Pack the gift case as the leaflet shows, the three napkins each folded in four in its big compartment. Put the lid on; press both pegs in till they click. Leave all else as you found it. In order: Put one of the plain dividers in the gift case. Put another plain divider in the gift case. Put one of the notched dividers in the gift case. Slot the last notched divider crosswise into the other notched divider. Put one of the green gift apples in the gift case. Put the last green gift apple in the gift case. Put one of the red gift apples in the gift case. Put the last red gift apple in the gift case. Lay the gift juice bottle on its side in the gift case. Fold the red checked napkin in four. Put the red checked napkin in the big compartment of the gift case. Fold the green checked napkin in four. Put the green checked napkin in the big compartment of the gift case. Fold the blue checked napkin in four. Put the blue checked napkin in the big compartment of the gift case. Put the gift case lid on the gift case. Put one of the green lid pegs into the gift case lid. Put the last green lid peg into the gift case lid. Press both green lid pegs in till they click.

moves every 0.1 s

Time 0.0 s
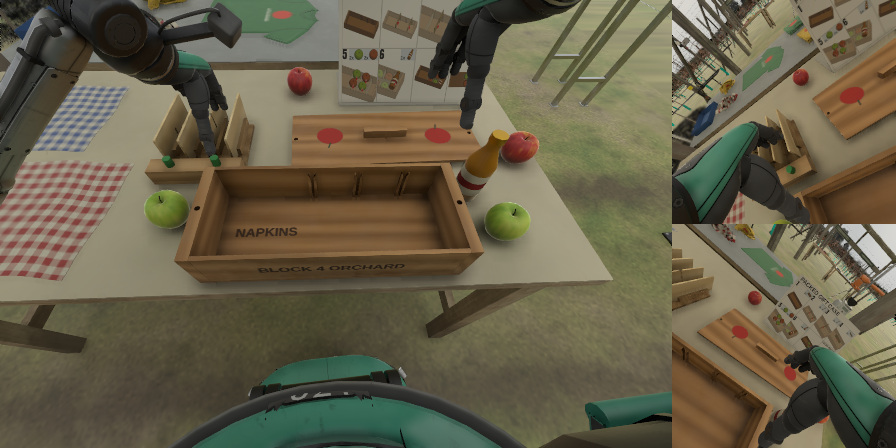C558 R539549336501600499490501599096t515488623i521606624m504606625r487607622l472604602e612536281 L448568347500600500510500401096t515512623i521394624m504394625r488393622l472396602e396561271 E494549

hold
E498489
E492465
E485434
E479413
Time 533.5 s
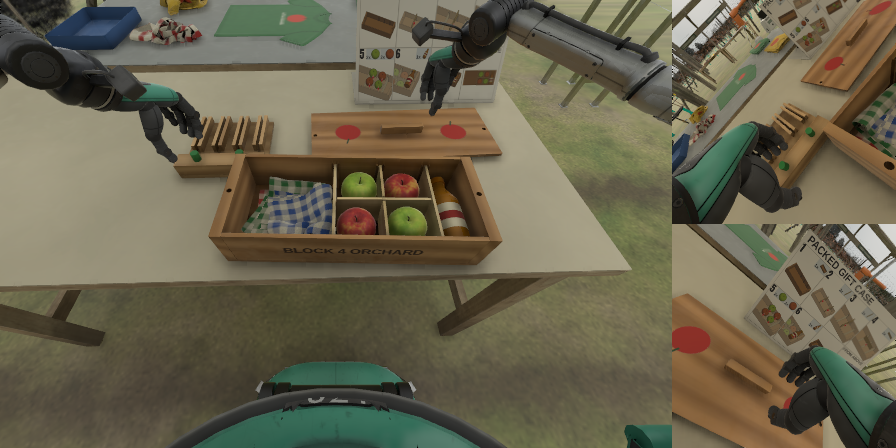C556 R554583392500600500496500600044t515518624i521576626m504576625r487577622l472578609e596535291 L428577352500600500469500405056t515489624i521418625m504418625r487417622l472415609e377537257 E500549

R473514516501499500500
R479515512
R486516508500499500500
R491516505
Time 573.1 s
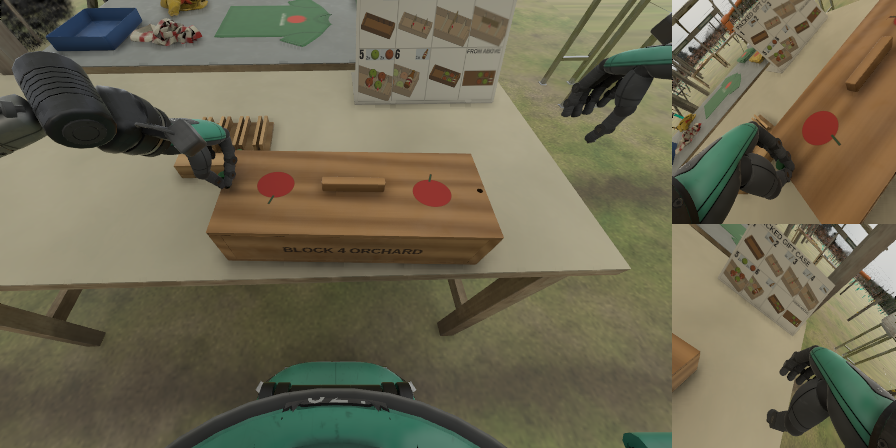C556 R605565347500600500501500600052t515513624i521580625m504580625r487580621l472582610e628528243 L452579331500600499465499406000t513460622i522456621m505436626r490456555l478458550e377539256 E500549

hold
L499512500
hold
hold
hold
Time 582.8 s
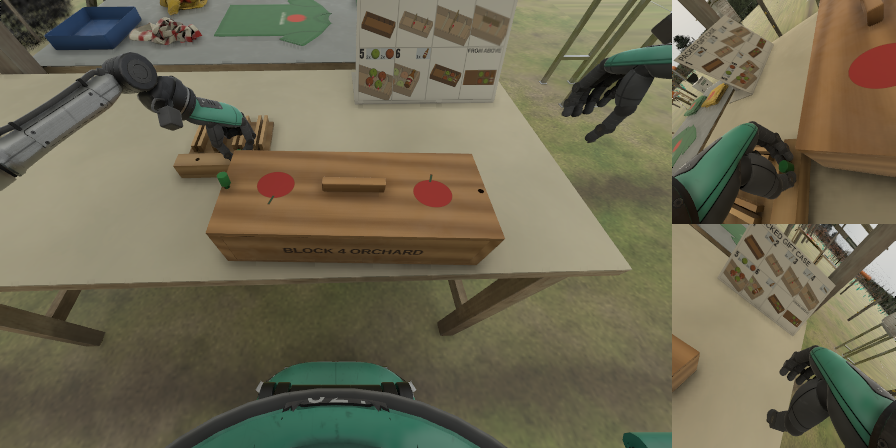C556 R605565347500600500501500600052t515513624i521580625m504580625r487580621l472582610e628528242 L446595365500600500418500443014t515467625i523439626m506437626r490460566l479461560e393551277 E500549

Lt500496500i500506500
Lt500499500i500506500
Lt501490497i499504498m500506498l500500499
Lt502479492i498508496m499511496r500500497l501500498
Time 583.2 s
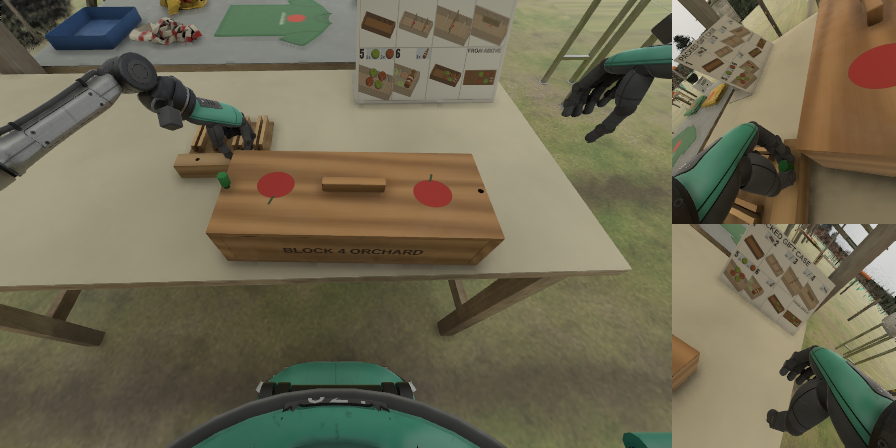C556 R605565347500600500501500600052t515513624i521580625m504580625r487580621l472582610e628528242 L446595365500600500418500443010t515465625i524443626m506438626r490460566l479461559e393551277 E500549

Lt502478491m499511495l501500497
Lt502478491i498509496m500511495r500500497
Lm500512495r500500497l501500497
Lr500500497
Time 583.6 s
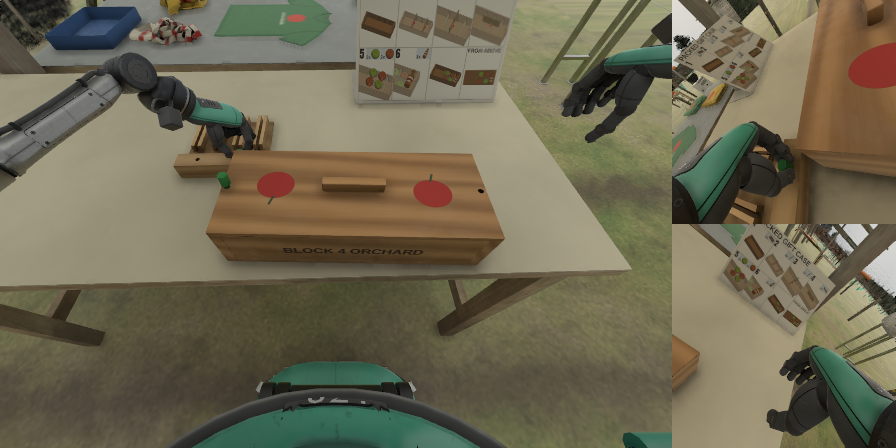C556 R605565347500600500501500600052t515513624i521580625m504580625r487580621l472582610e628528242 L446596365500600500418500443008t516463624i523443625m506438626r490460561l479461555e393551277 E500549

Li498510497r500500497l500500498
Lm500513495r500500497l500500498
Lt502478491i498510496m500513494l500499498
Li498511496r500499498l500499498
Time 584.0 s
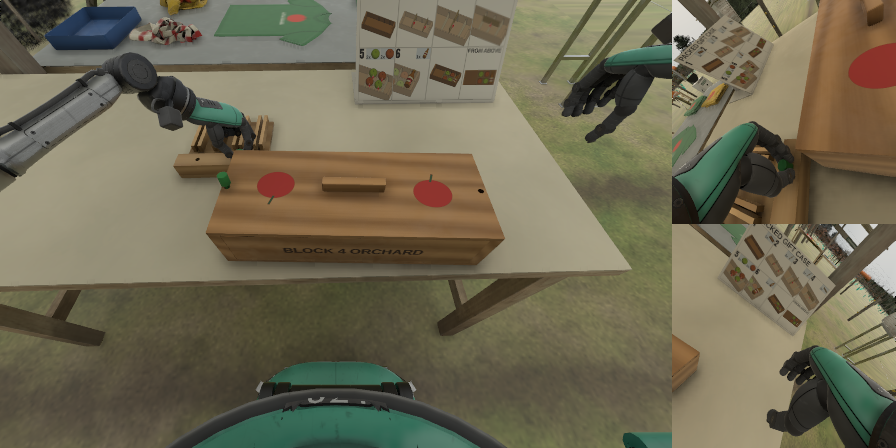C556 R605565347500600500501500600052t515513624i521580625m504580625r487580621l472582610e628528242 L446596365500600500418500443008t516463624i523443625m507438626r490460558l479460553e393551277 E500549

Lt502477491m499514494
L500499499l500499499
L500498499t502476490r499499499
L500496500i498511495m499515493l500499499
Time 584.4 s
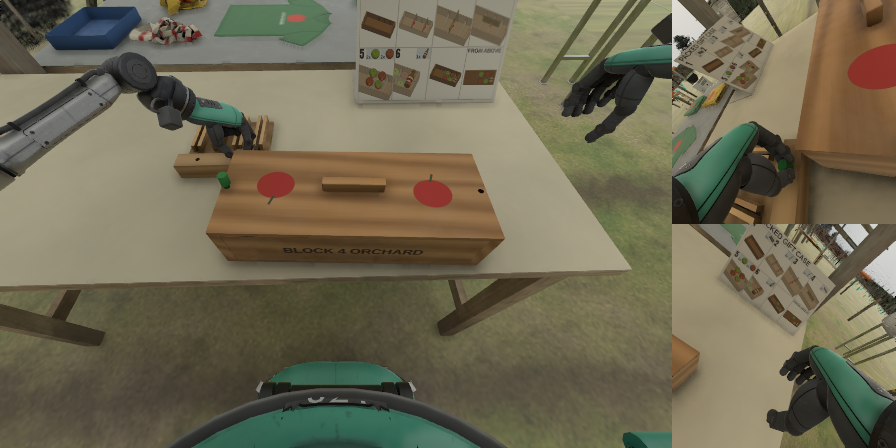C556 R605565347500600500501500600052t515513624i521580625m504580625r487580621l472582610e628528242 L446595365500600500418500443008t515463624i524443625m506438626r490459557l478459552e393551277 E500549

L500495500t502475489r500499499l500499499
L500494500t502474489r500498499
L500494500
L500493500
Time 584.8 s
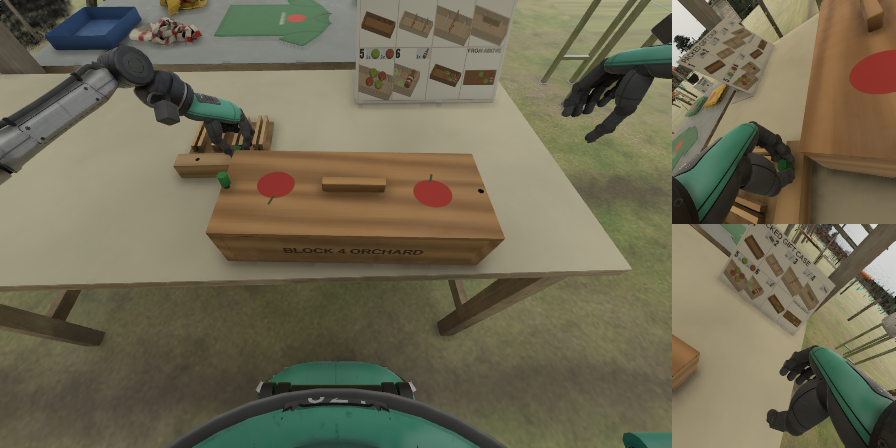C556 R605565347500600500501500600052t515513624i521580625m504580625r487580621l472582610e628528242 L446593365500600500418500443007t515463624i524445624m506438626r490457556l478458551e393550277 E500549

L500493500m500516493
L500493500
L500493500
L500493499t503473488m499517492
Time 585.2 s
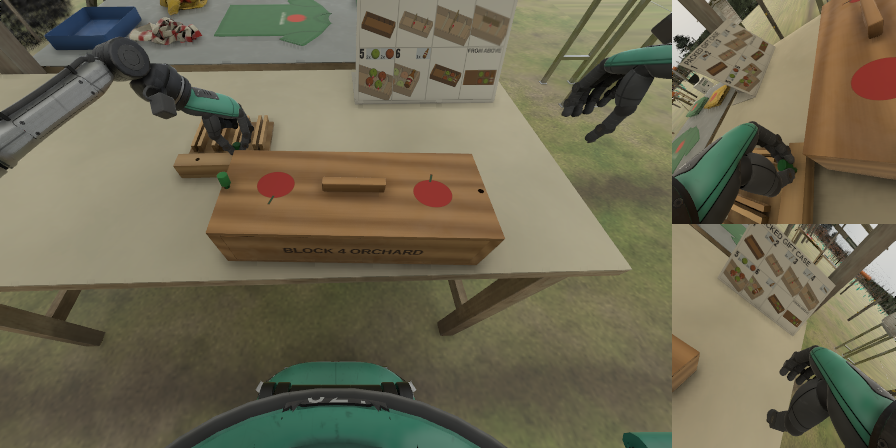C556 R605565347500600500501500600052t515513624i521580625m504580625r487580621l472582610e628528242 L446590365500600500418500443007t515463624i524445624m507438626r490457556l478458551e393550277 E500549

L499493500
L499493500
L500493500
L500494499
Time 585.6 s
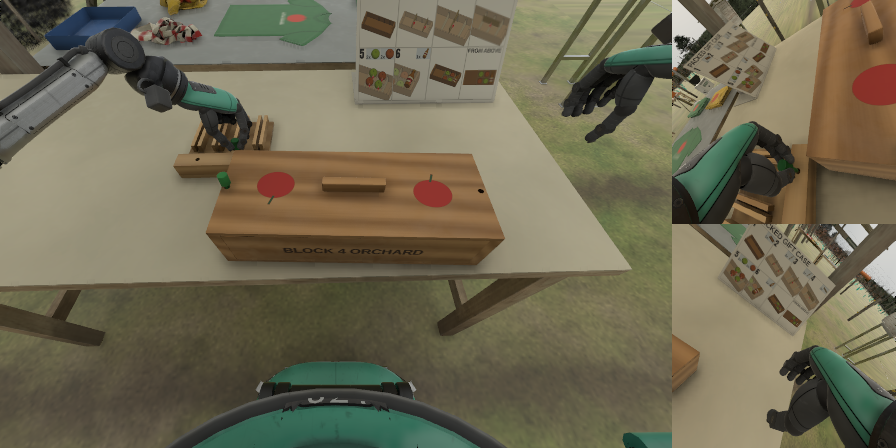C556 R605565347500600500501500600052t515513624i521580625m504580625r487580621l472582610e628528242 L446588365500600500418500443006t515463624i524445624m506438626r490457556l478458551e392549277 E500549

L500494500
L500494500
L500494500
L500495500
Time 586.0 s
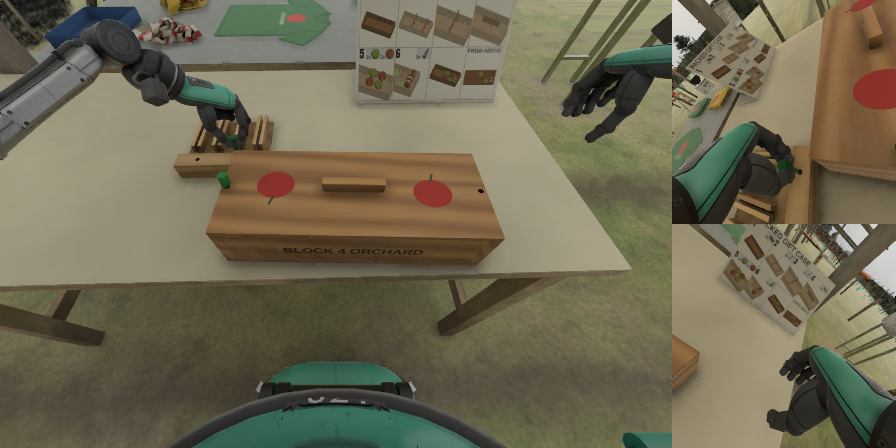C556 R605565347500600500501500600052t515513624i521580625m504580625r487580621l472582610e628528242 L446586365500600500418500443006t515463624i524445624m506438626r490457556l478458551e392548278 E500549

L500496500
hold
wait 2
L501498499
L503495499
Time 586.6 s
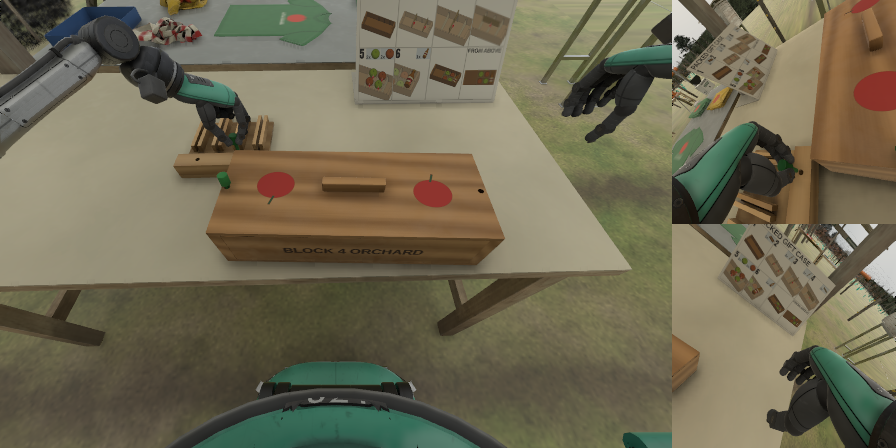C556 R605565347500600500501500600052t515513624i521580625m504580625r487580621l472582610e628528242 L446585365500600500418500443006t515463624i524445624m506438626r490457556l478458551e392548278 E500549

L505490499499500500500
L508485499e501492504
L510481498
L512479498
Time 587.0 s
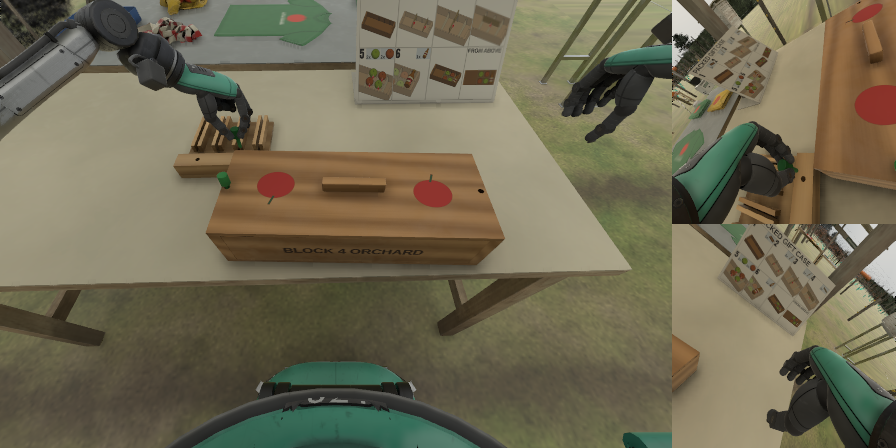C556 R605565347500600500501500600052t515513624i521580625m504580625r487580621l472582610e628528242 L449579365500600499418499443006t515463624i524445624m506438626r490457556l478458551e393545279 E500549

L514479497499500501500
L518481495
L524483493
L529486490
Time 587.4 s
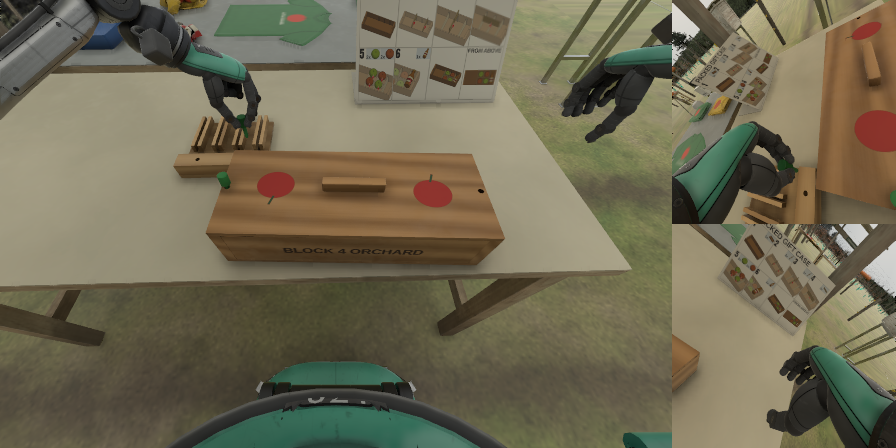C556 R605565347500600500501500600052t515513624i521580625m504580625r487580621l472582610e628528242 L456572363499600499418498443006t515463624i524445624m506438626r490457556l478458551e395543282 E500549

L534488488
L537490486m499518491
L539491485
L539491486
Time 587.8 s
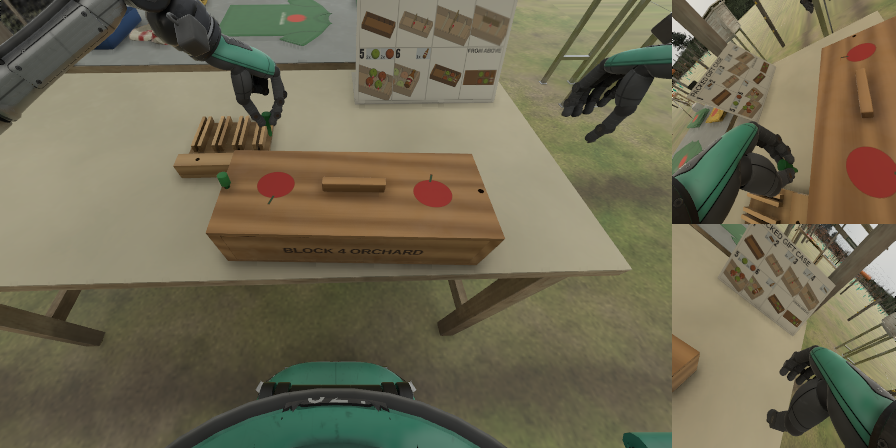C556 R605565347500600500501500600052t515513624i521580625m504580625r487580621l472582610e628528242 L470568358499600499418498443006t515462624i524445624m505438626r490457556l478458551e398543285 E500549

L539492486e512496511
L539492486
L541494487
L543496488
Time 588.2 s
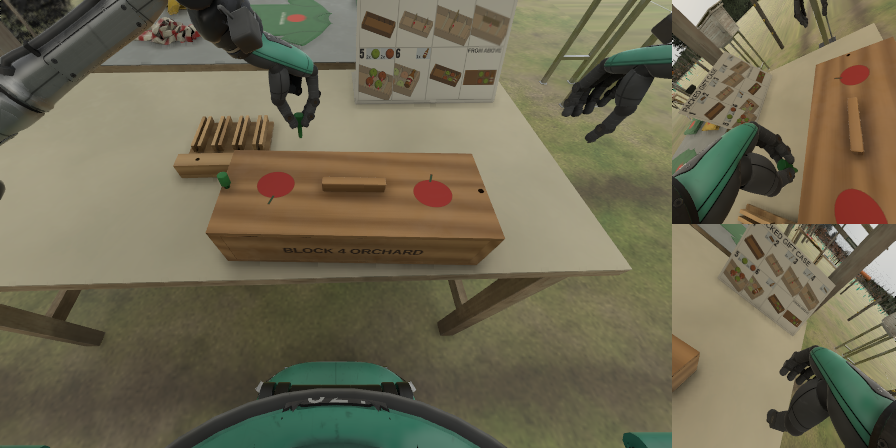C556 R605565347500600500501500600052t515513624i521580625m504580625r487580621l472582610e628528242 L486565352499600498418498443006t515462624i524445624m505438626r490457556l478458551e404542290 E500549

L544499488
L544499488
L544499488
L544499489
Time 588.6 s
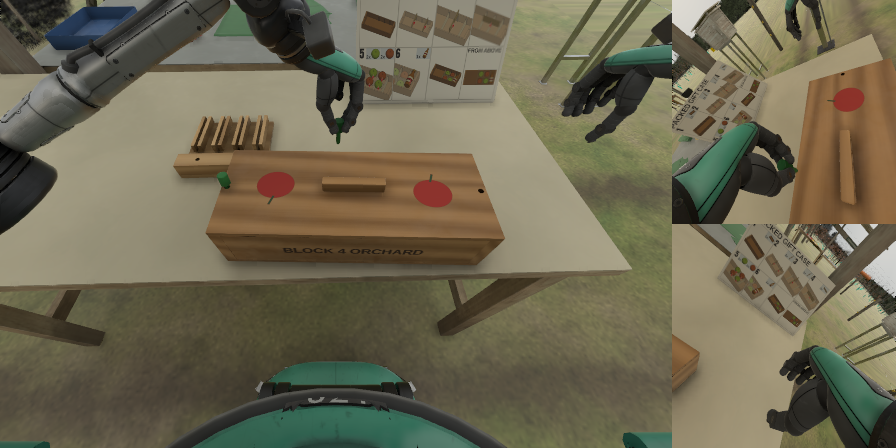C556 R605565347500600500501500600052t515513624i521580625m504580625r487580621l472582610e628528242 L504565348499600498418498443006t515462624i524445624m505438626r490457556l478458551e414542296 E500549

L545499489e529496513
L545500489t502474488e530495512
L544499489e532495510
L544499489e533496509
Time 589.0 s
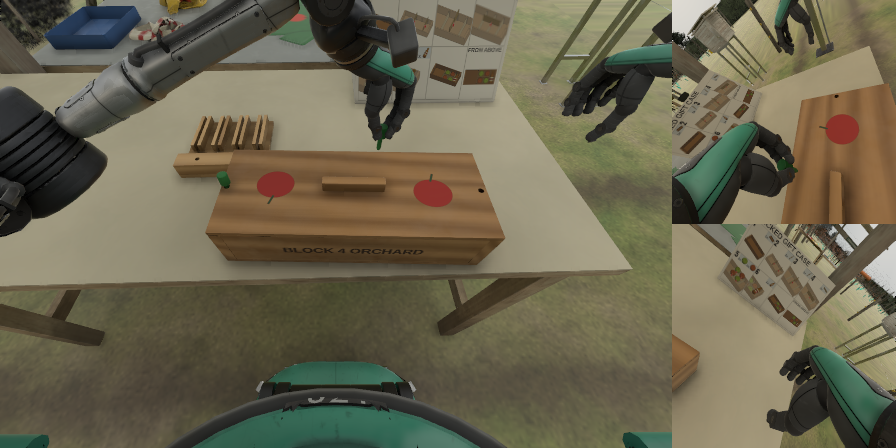C556 R605564347500600500501500600052t515513624i521580625m504580625r487580621l472582610e628527242 L522564343498600498418498443006t515462624i524445624m505438626r490457556l478458551e427540301 E500549

L543499488
L541502488
L538501488
L536503487t501475489m501519490
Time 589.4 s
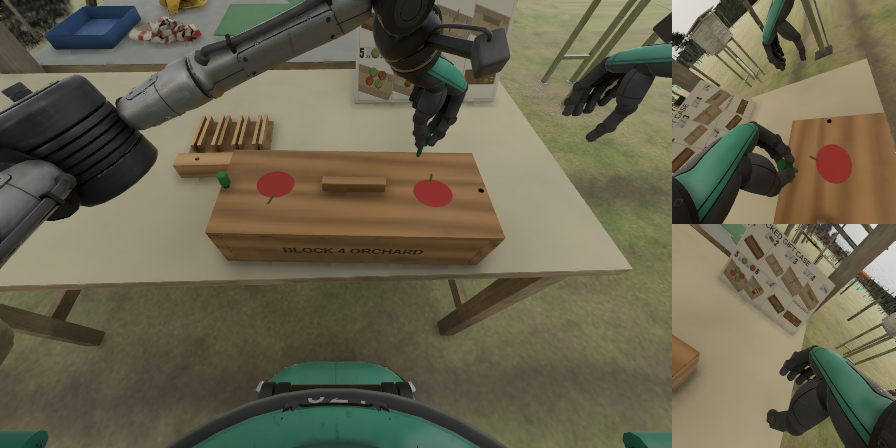C556 R605564347500600500501500600052t515513624i521580625m504580625r487580621l472582610e628528242 L538565339498600498418498443006t515462624i524445624m505438626r490457556l478458551e440539303 E500549

L533503486
L531504486
L530504486i497509497m497517492
L530505486e523491499
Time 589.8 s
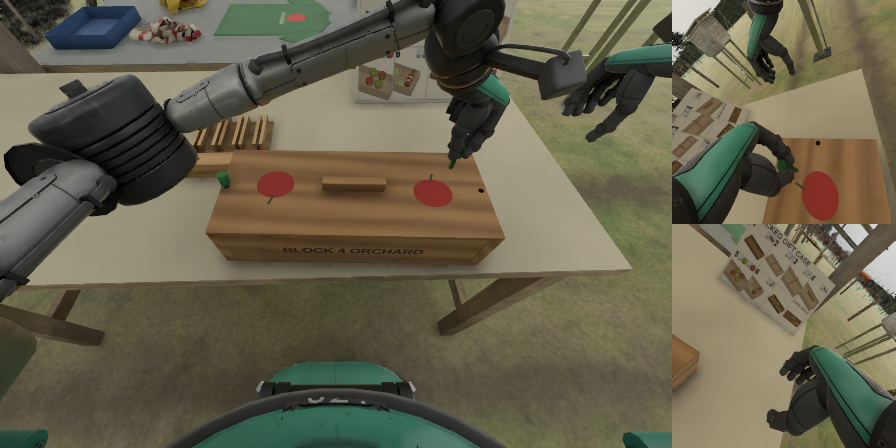C556 R605564347500600500501500600052t515513624i521580625m504580625r487580621l472582610e628528242 L551566333499600498418498443006t514463624i524446624m509437626r490457556l478458551e451539303 E500549

L528505487t504474488i498507497m497519490e520484499
L525505488e517482499
L520506491e514485499
L515506493e510487499
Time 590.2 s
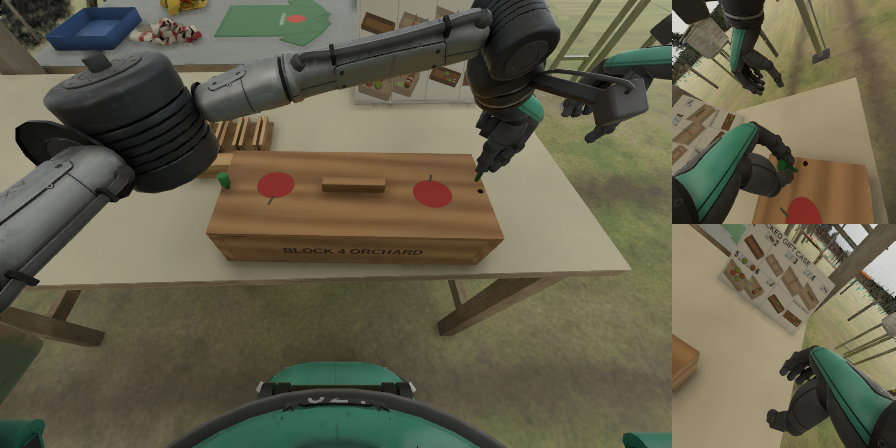C556 R605565347500600500501500600052t515513624i521580625m504580625r487580621l472582610e628528242 L562569329498600498418498443006t513463624i524446624m509437626r490457556l478458551e459533303 E500549

L509506496e505489499
L506505497t505474488m496520490e502492499
L503504499e502493500
L502502499e501494500
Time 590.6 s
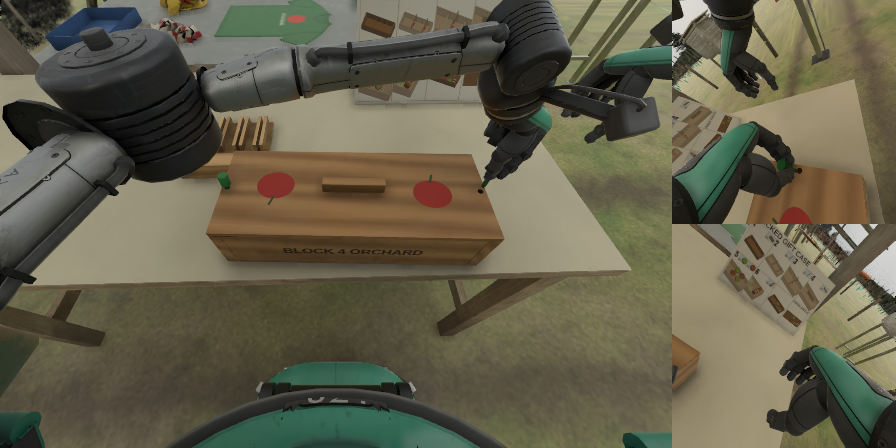C556 R605565347500600500501500600052t515513624i521580625m504580625r487580621l472582610e628528242 L565571327499600498418498443005t515462624i524446624m504437625r490457556l478458551e461529303 E500549

Le500496500
hold
hold
Lt501476490i497509497m502520490
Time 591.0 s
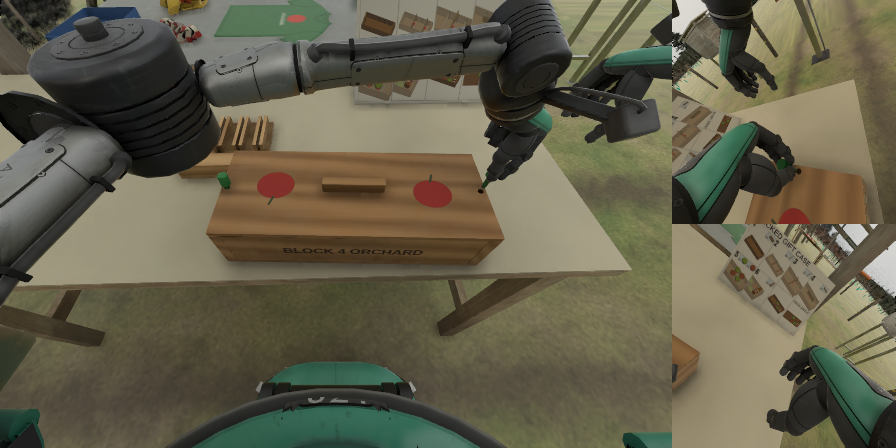C556 R605565347500600500501500600052t515513624i521580625m504580625r487580621l472582610e628528242 L565572327499600498418498443004t517461623i524445624m503438625r490457556l478458551e461528303 E500549

hold
L500500500m500518491
L500501500t501474489i498509496
L500502499t503479490i499510496m498505499
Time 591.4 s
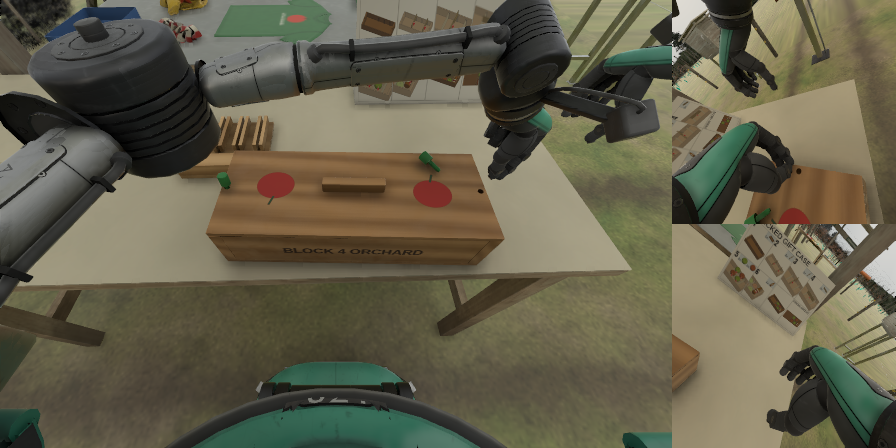C556 R605565347500600500501500600052t515513624i521580625m504580625r487580621l472582610e628528242 L565572327499600498418498443000t515455622i522447624m506448621r490457556l478458551e461528303 E500549

L500503499t500505503i502498502m500494505r500503510l501503509
Lt500503502i501501501m500498504
L500501500t500502502i500503501m500500503
Lm500504501
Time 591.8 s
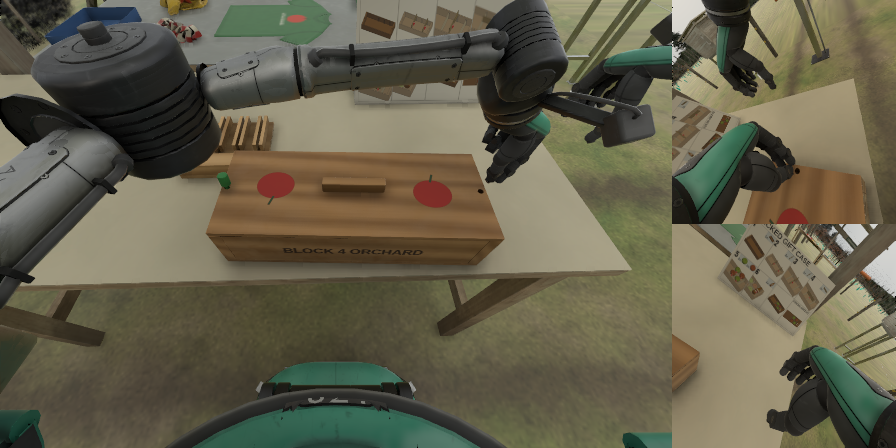C556 R605565347500600500501500600052t515513624i521580625m504580625r487580621l472582610e628528242 L565573327499600498418498443000t515458624i524447626m506446625r490460565l479461559e461529303 E500549

Lt500496499i499503499m500502499
Lt501485494i498508496m500507496r500499498l500499498
Lt502484494r500500497l501500497
Lt501494498i499504499m500502499r500500497l501499497
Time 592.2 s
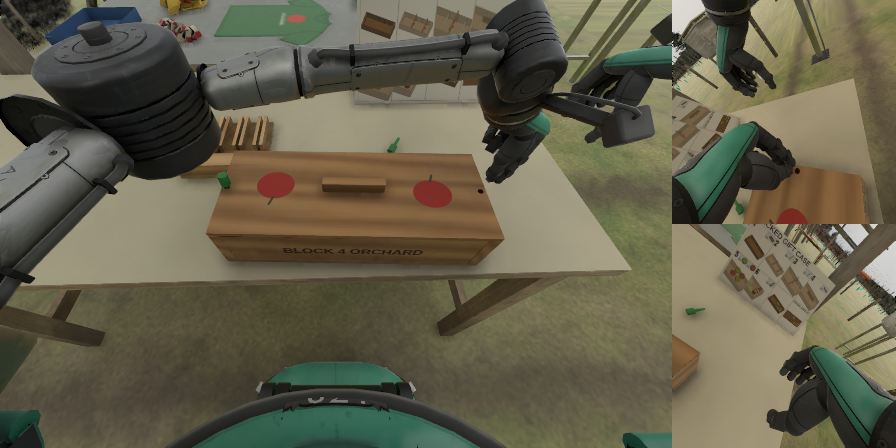C556 R605565347500600500501500600052t515513624i521580625m504580625r487580621l472582610e628528242 L565573327499600498418498443000t515455624i524450625m506448625r490459564l479461558e461529303 E500549

Lt501497500i499502500m500501500r500500497l501500497
Lt500497499i499503499r500500497
Lr500499498l500499498
Ll499499499
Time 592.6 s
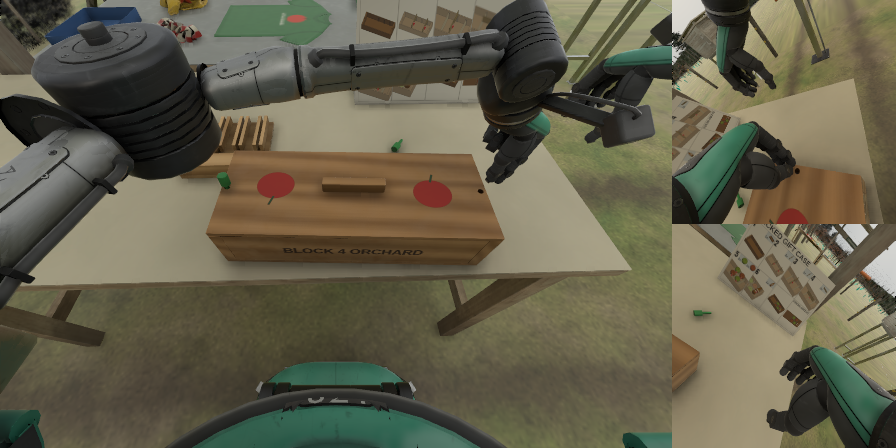C556 R605565347500600500501500600052t515513624i521580625m504580625r487580621l472582610e628528242 L565573327499600498418498443000t515457624i524449626m507448625r490459560l479460554e461529303 E500549

Lt501496499
Ll500500501
Rt500497501i499504501m500496498r500499500
Rt500490501i497513501m501479488r501487496l501496500
Rt501482500i496520499m501467469r501469480l504474492
Rt501480498i496519497m502471461r503463456l507458473 Li500502499
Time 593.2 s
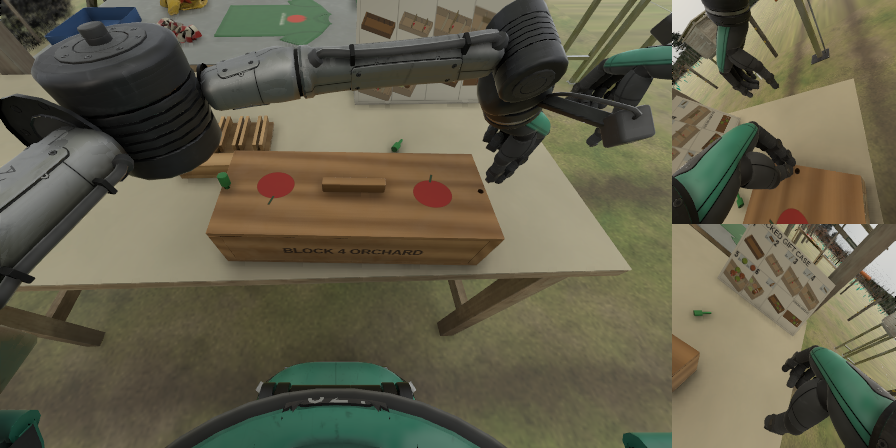C556 R605565347500600500501500600058t515503625i518593626m505557610r487563614l474572609e628528242 L565573327499600498418498443000t515457624i524449626m507448625r490459560l478460555e461529303 E500549

Rt500485497i497512497m501486468r503477453l505466455
Rt500492498
Rm500498493l500499480
Rm500500495r500500497l500501493
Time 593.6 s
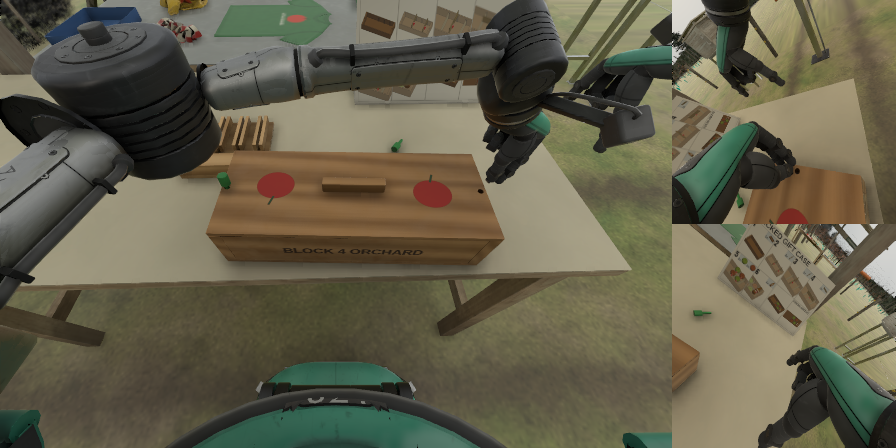C556 R605565347500600500501500600071t515488623i515605623m506543578r490540568l478538564e628528242 L565573327499600498418498443000t515456624i525449625m507448625r490459560l478460555e461529303 E500549

Rt500505502i500496502r500500498 Li498503499
R499500501t500502501i500498501l501500498 L498498500t500498499i499502499m500501499r500500501
R498500502500499500500t500504501i500496501 L495496500t500500499i499500500r500501503l501501502
R496500504500497500500 L491493501501499500500t500508500i500494500m500494500r500502504l500501504
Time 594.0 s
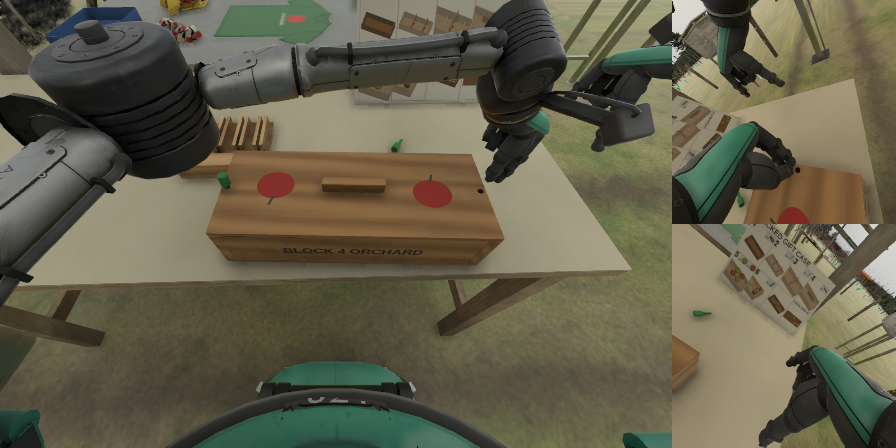C556 R604565347500600500501500600068t515490624i515602625m506543575r490540566l479539560e628528243 L564572327499600498418498443000t515457624i524448625m507447625r490459562l479460556e460528303 E500549

R493499506500496500500t500502501i500496501 L486490502501498499500t500503500i500498500m500499500l500501504
R490500508500494500500t500502501i500496501 L479487503501497499500t500507501i500494500m500494501r500500502l500500502
R486500511500493500500t500510502i500488502m500500498r500500499l500501499 L472487503500497500500t500502500i500498500m500499500
R481501513500491500500t500502500i500497500m501500500r499500500l500501500 L465488503500496500500t500506500i500494500m500494500r500499501
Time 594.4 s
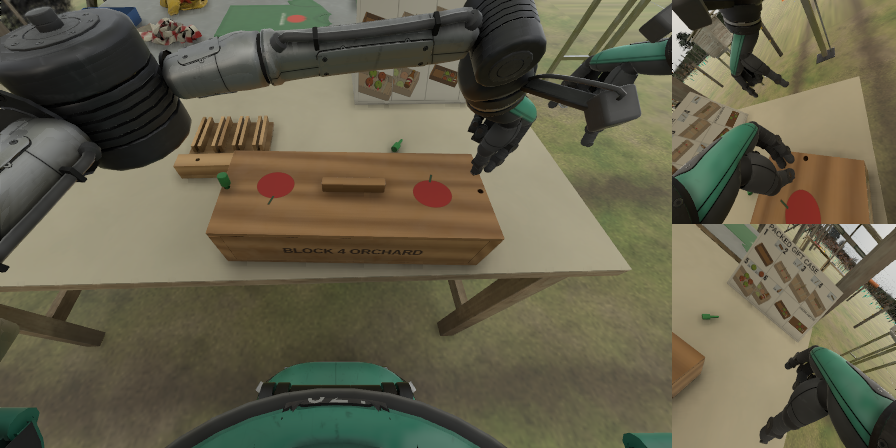C556 R601565350500600500493500600059t515495625i515595626m506543574r490540566l479539560e627529247 L557568328500600500420500440006t515463625i524443625m507442625r490460565l479461559e452527304 E500549

R477502516500490500500t500501499i500499499 L458491503500494500500t500501500i500499500m500499500e460494501
R473503518500489500500i500501499m500500501r500500501 L451494503500493500500t500505500i500495500m500496500
R471503519500488500500t500501499i500498500 L447495503500493500500t500502500i500499500m500499500
R469503519500487500500t500502499i500497500l500499500 L445496503500492500500t500504500i500496500m500496500
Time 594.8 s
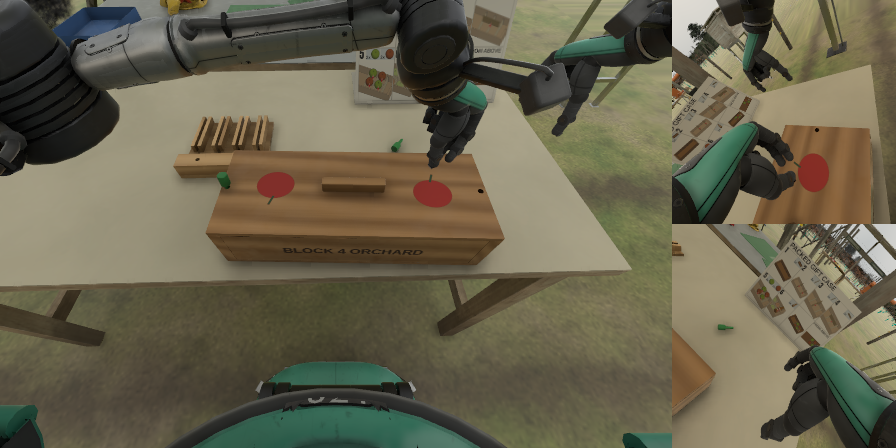C556 R591566357500600500478501598056t515497625i515593626m506543574r490540566l479540560e624531256 L538565329501600500425501434013t515468624i524439625m507439625r490460566l479461559e435525304 E500549

R469503519501487500500t500504500i500496500 L444496503499492501500t500501500i500499500m500499500e452498489
R469503519501488500500t500505500i500496500 L444496503499492501500t500503500i500497500m500497500e452497485
R470503519500488500500t500505500i500496500 L445496503499492501500t500501500i500499500m500499500e453498482
R470505519500488500500t500505500 L446497502500492501500t500503500i500497500m500497500e454500479
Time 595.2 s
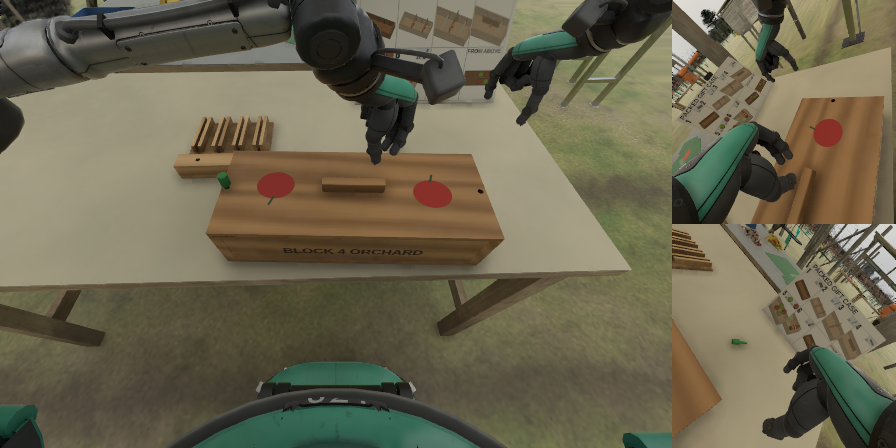C556 R579567365500600500461500592048t515503624i516588626m506543574r490540566l478539560e619533267 L516563331501600500433501426019t515470624i524436625m507436625r490460566l479461559e416525298 E500549

R470507518500488500500t500505500i500496500 L447498502499492501500t500501500i500499500m500499500e457500477
R470510517501488500500t500505500 L449498501499492500500t500503500i500497500m500497500
R470512515501488500500t500504500i500496500 L452498501499492500500t500501500i500499500m500499500
R471516513500488500500t500504500i500496500 L455500499500493501500t500503500i500498500m500498500
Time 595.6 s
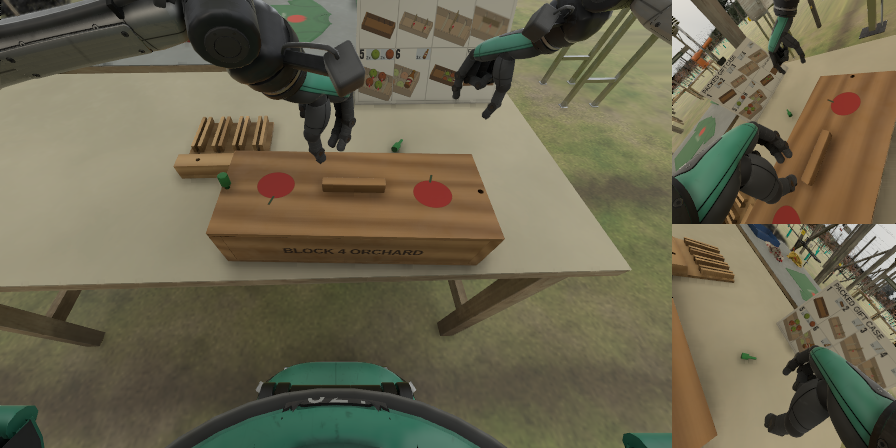C556 R567572372500600500446500584040t515508624i516583626m506543574r490540566l478539560e612535277 L496563331501600500442500419023t514472624i524434625m507434625r490460566l479461559e399526288 E500549

R471517513500488500500t500504500i500496500 L457500499500493501500t501501500
R472518512500488500500t500504500i500496500 L458501499500493501500t501503500i500498500m500498500
R472518512501488500500t500504500i500496500e480505518 L458501499500492500500t500501500
R471518512501488500500t500504500 L458501499500492500500t500502500i500498500m500498500
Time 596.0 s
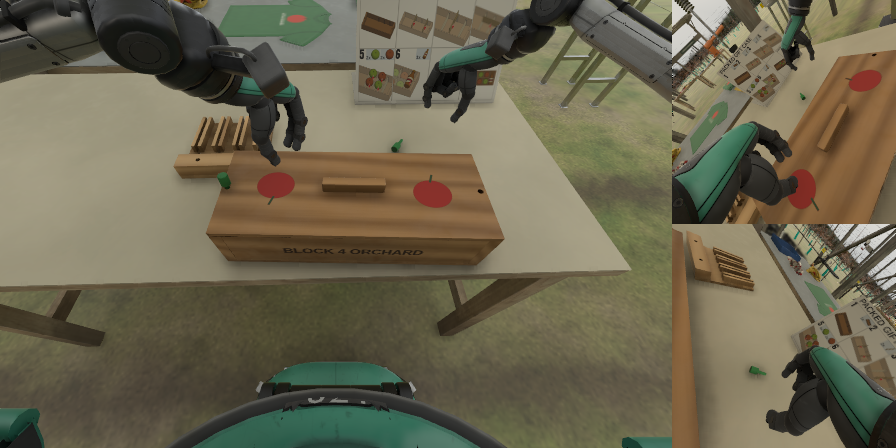C556 R555579378500600499433501574033t515513624i516578626m506543574r490540566l478539560e604538285 L478563331500600501451501413028t515475624i524432625m507432625r490460566l479461559e388527277 E500549

R471518512501488500500t500504500i500497500 L458501499499493500500t500502500i500498500
R473519510500489500500t500501500 L461501499499494501500
R477517510500490500500t501511499i501487498m500500498r500500498l500501498 L465501499500494501500t500501500
R482515508500493500500t500502500i499499500m500501500r500500499l501500500 L472501499500495500500
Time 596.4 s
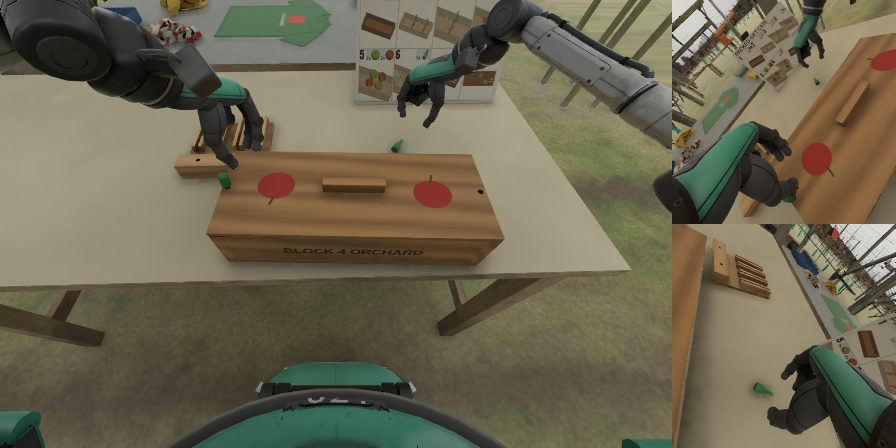C556 R545586382500600500422500563025t515518624i516572625m506543574r490540566l478539559e594541292 L463564331500600500459500409031t515476624i524430625m507431625r490460566l479461559e380528265 E500549

R487514506500495500500t500501500r500500501 L479502499500496500500
R493513503501497500500m500500501r500500501l500500501 L486502499
R496512502501498500500 L491502500500498501500
R498511501500499500500 L494502500
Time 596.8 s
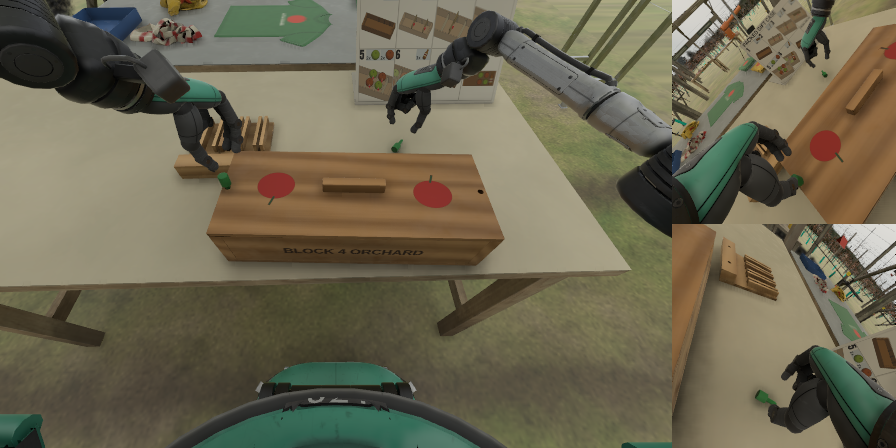C556 R541592384500600500419500558025t515519624i515575626m506544574r490540566l479539560e590543294 L456564331500600500463500407031t515476624i524430625m507431625r490460566l479461559e377528259 E500549

R497511501500499500500i500499500 L494502499500499500500
R497512501500499500500 L494502499
R498512501500499500500 L493502499500499500500
R498510501500499500500 L494502499
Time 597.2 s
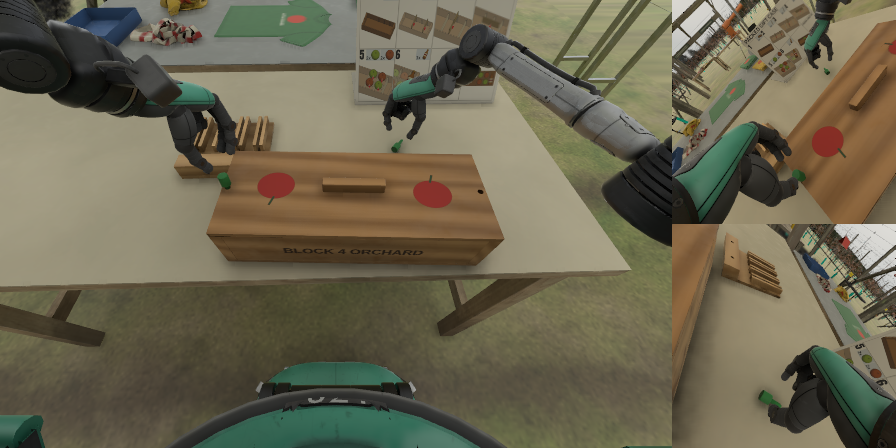C556 R540596385500600500418500557025t515519624i515574626m506544574r490540566l478539560e587545295 L453565330500600500464500407031t515476624i524430625m507431625r490460566l479461559e377528257 E500549

R498509501 L495502499500499500500
R498507501500499500500 L496501499
R499505500 L497501500
hold
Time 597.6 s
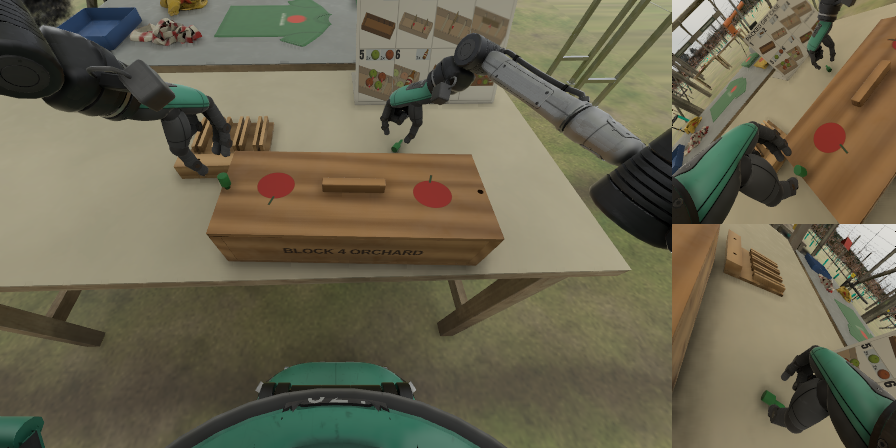C556 R539599385500600500417500556025t515519624i515574626m506544574r490540566l478539560e586547295 L452566330500600500465500406031t515476624i524430625m507431625r490460566l479461559e376528255 E500549

hold
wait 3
R501500500
hold
hold
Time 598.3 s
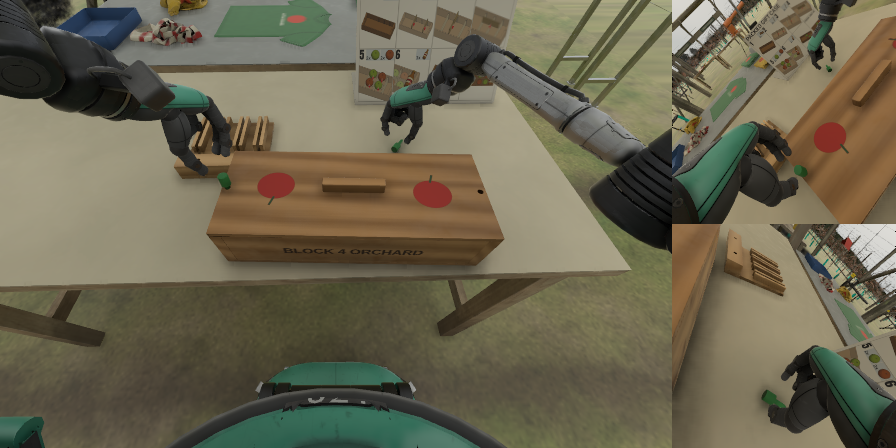C556 R539600385500600500417500556025t515519624i515574626m506544574r490540566l478539560e586547295 L452566330500600500465500406031t515476624i524430625m507431625r490460566l479461559e376528255 E500549

R500499500
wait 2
R500501500t500501500i500499500
R500502500t500503500i500498500
R501504500t500505499i501493499
R501506499t500502500i500498500
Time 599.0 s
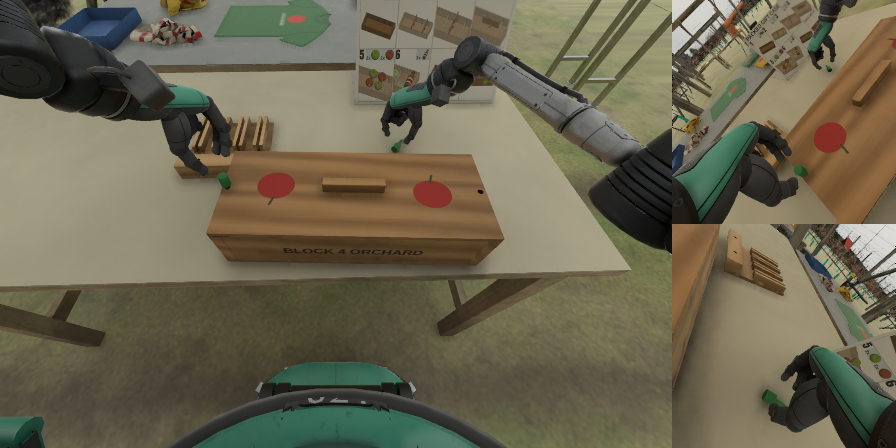C556 R540600385500600500417500556021t515522624i515571625m506543574r490540566l478539560e585547295 L451566330500600500465500406031t515476624i524430625m507431625r490460566l479461559e376528255 E500549

R501508499501501500500t500504500i500495499
R501508499t499500500i499501500
R502508499
R502507499
